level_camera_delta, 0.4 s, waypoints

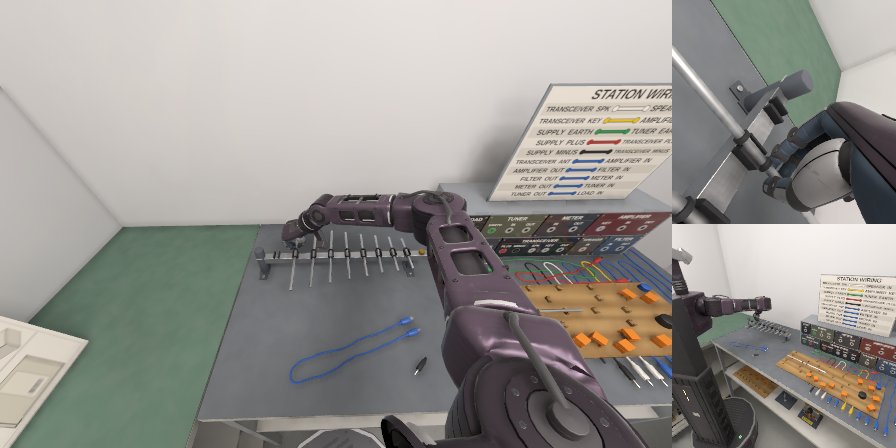R -126 521 475, -1 96 29, -100 0 -3, 4, tips 13 30 104, 20 46 106, 5 47 105, -8 35 48, -18 35 44. Base. Head -28 42. Camera 1455, 0 67 74, 100 0 0

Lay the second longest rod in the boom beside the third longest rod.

R500504500500500500496t501508498i499495498m499496498r500500500l500500500 B500500500 E501500
